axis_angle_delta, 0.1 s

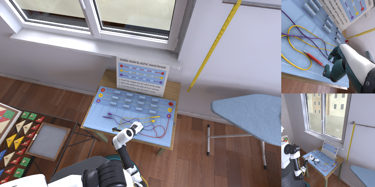R 265 -373 30, -18 -18 -97, 72 -70 0, 8, tips 17 30 107, 18 63 108, 6 44 70, -10 40 65, -22 40 57. Base. Camera -10 -294 1118, 45 -17 -88, -36 -93 -1

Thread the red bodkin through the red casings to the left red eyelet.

position: -0.2 0.5 -0.1; rotation: -0.02 0.44 -0.90 0.3; gripper: 1.0; thumb: 0.0 -0.1 0.0; index: -0.1 0.2 0.0; middle: 0.0 0.0 0.5; ring: 0.0 0.0 0.0; little: 0.0 0.0 0.2
base: 0.0 0.0 0.0
